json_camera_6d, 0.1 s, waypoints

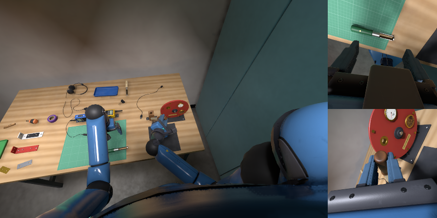R -1 56 810, 20 -54 82, 59 74 34, 23. L -300 144 783, 0 57 82, 96 -24 16, 94. Base. Camera 1706, 0 -57 -82
{"right": {"position": [-0.001, 0.056, 0.810], "rotation": [0.782, -0.415, -0.465, 0.589, 0.735, 0.335], "gripper": 0.023}, "left": {"position": [-0.300, 0.144, 0.783], "rotation": [-0.287, -0.786, 0.548, 0.958, -0.235, 0.164], "gripper": 0.094}, "base": [0.000, 0.000, 0.000]}

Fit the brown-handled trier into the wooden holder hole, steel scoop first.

{"right": {"position": [-0.017, 0.028, 0.812], "rotation": [0.648, -0.588, -0.484, 0.752, 0.593, 0.288], "gripper": 0.015}, "left": {"position": [-0.300, 0.144, 0.783], "rotation": [-0.287, -0.786, 0.548, 0.958, -0.235, 0.164], "gripper": 0.094}, "base": [0.000, 0.000, 0.000]}
